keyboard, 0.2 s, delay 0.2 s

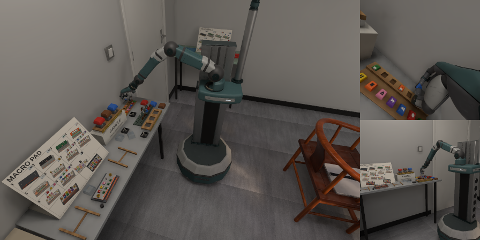R -441 889 1273, -10 99 -3, -97 -9 23, 3, tips 18 34 106, 19 59 108, 7 44 63. Base. Camera 1691, 0 65 76, 100 -1 0

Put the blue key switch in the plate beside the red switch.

> d24 r5 s3 x3
